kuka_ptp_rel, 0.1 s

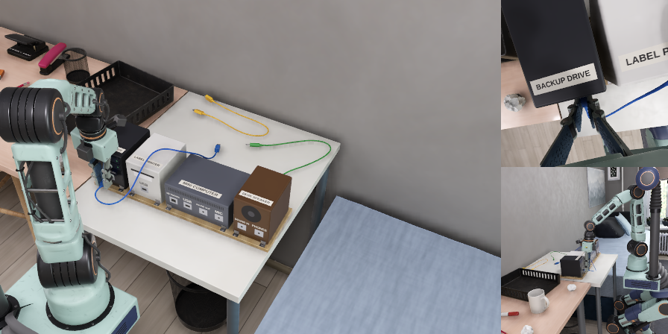R joints -36 -4 -8 130 2 46 26, 332 173 810, 10 9 -99, 3 -100 -9, 12. Torso joints 133. Base. Camera -449 -637 1815, 67 32 -66, 46 -89 4

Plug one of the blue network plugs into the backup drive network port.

PTP_REL {A1 0.12, A2 0.34, A3 -0.11, A4 -0.40, A5 0.11, A6 0.09, A7 -0.30}
GRIP(3.6)
